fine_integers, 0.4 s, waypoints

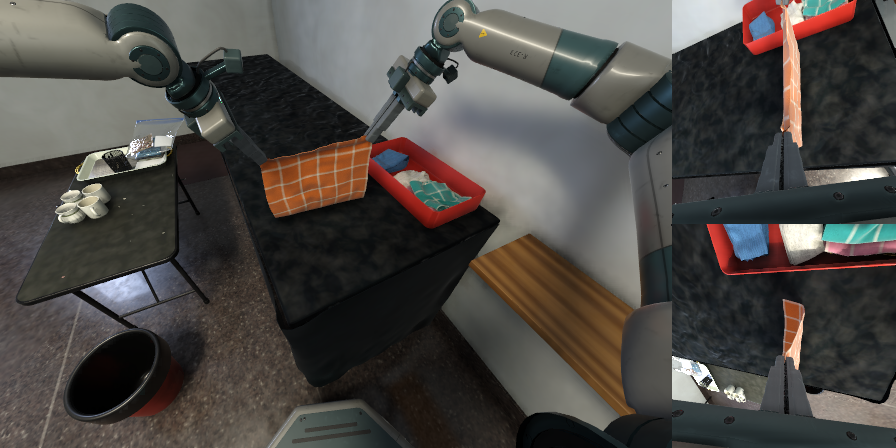R 717 -157 233, 17 48 -86, -95 -13 -27, 2. L 640 116 233, 40 -31 -86, -88 -38 -28, 2. Base. Head -6 46. Camera 136 -8 522, 69 -7 -72, -10 -100 0
71745,-15680,23330,-20372,16573,2388,202,64003,11614,23332,24551,-17356,8238,167,0,0,0,-992,7987

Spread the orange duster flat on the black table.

67841,-16721,19584,-20628,16648,2345,0,60208,10508,19513,24524,-17455,7830,0,-3,-1,3,-998,7986
